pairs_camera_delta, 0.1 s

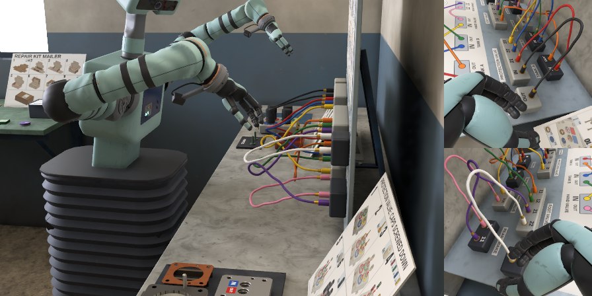R 66 -54 1304, 54 84 -8, 51 -24 83, 27, tips 13 19 105, 18 59 105, 3 59 105. L 234 -346 2162, 62 72 31, -16 -27 95, 27, tips 12 -19 104, 17 -59 105, 4 -59 105. Base. Camera 659, -2 -96 -28

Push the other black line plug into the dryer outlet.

done
